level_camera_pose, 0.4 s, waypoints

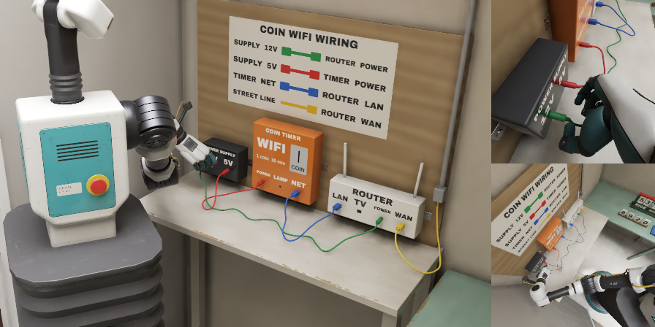R -113 877 1928, 22 84 49, 81 13 -58, 19, tips 17 23 106, 17 70 108, 6 44 73, -10 40 62, -21 39 56. Base. Camera 969, 1 41 91, 100 -2 0
R472719732522584549581513442019t500500500i500500500m500500500r500500500l500500500 B500500500

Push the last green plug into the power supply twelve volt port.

R468716712514587547592506462019m500500501r500500503l501500503
